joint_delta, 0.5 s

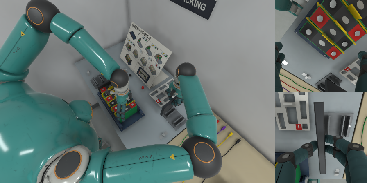R joints 92 70 -78 90 -81 85 -40, 511 -295 157, 0 1 -100, -18 -98 -1, 8, tips 0 -13 144, 12 13 146, -12 13 146. L joints 142 14 -114 97 -43 49 107, 325 -114 155, 0 0 -100, 90 44 0, 126, tips 0 82 141, 12 -81 143, -12 -81 142. Torso joints 477. Base. Camera 143 -369 770, 40 36 -84, 64 -77 -2

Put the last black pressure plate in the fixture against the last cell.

R557356528498494545360492t500518491i500485494m500485494 L500500500500500500499500t500501500i500500500m500500500 B500500500
